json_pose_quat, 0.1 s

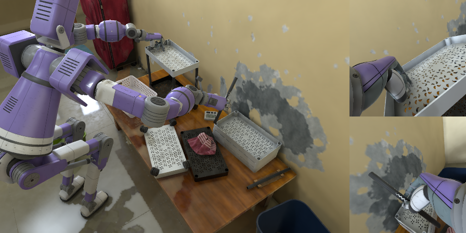R 608 -597 282, 81 -5 -59, -6 -100 0, 10, tips 16 33 124, 22 58 125, 5 58 125, -12 56 122. L 788 -82 326, 22 -32 -92, -77 52 -37, 0, tips 21 -44 81, 16 -53 126, 6 -43 75, -10 -40 66. Base. Camera -369 -972 1164, 59 42 -69, 56 -83 -3
{"right": {"position": [0.608, -0.597, 0.282], "rotation": [0.014, 0.891, -0.026, 0.454], "gripper": 0.010, "thumb": [0.016, 0.033, 0.124], "index": [0.022, 0.058, 0.125], "middle": [0.005, 0.058, 0.125], "ring": [-0.012, 0.056, 0.122]}, "left": {"position": [0.788, -0.082, 0.326], "rotation": [0.023, -0.446, 0.872, -0.198], "gripper": 0.000, "thumb": [0.021, -0.044, 0.081], "index": [0.016, -0.053, 0.126], "middle": [0.006, -0.043, 0.075], "ring": [-0.010, -0.040, 0.066]}, "base": [0.000, 0.000, 0.000]}

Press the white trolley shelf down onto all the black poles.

{"right": {"position": [0.609, -0.597, 0.281], "rotation": [0.014, 0.891, -0.026, 0.453], "gripper": 0.000, "thumb": [0.017, 0.061, 0.112], "index": [0.020, 0.040, 0.117], "middle": [0.005, 0.049, 0.120], "ring": [-0.012, 0.052, 0.120]}, "left": {"position": [0.785, -0.084, 0.343], "rotation": [0.016, -0.447, 0.875, -0.186], "thumb": [0.022, -0.044, 0.080], "index": [0.018, -0.042, 0.123], "middle": [0.006, -0.044, 0.075]}}
